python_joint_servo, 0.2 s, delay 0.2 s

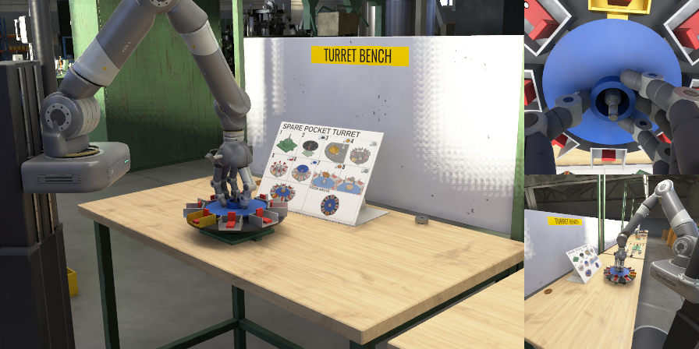R joints 8 34 38 124 -48 39 -88, 453 192 964, 0 0 -100, -72 70 1, 48, tips 0 -35 175, 30 18 178, 0 36 178, -30 19 178. Torso joints 862. Base. Camera 675 -1547 1450, -8 97 -23, 100 8 -3
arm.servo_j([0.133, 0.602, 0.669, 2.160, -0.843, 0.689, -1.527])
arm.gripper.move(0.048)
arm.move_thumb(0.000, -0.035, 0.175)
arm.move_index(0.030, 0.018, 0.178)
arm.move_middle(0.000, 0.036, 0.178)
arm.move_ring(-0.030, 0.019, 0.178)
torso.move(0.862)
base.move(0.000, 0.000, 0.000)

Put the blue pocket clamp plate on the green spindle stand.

arm.servo_j([0.118, 0.617, 0.650, 2.163, -0.857, 0.667, -1.504])
arm.gripper.move(0.033)
arm.move_thumb(0.000, -0.006, 0.165)
arm.move_index(0.030, 0.005, 0.173)
arm.move_middle(0.000, 0.017, 0.173)
arm.move_ring(-0.030, 0.004, 0.172)
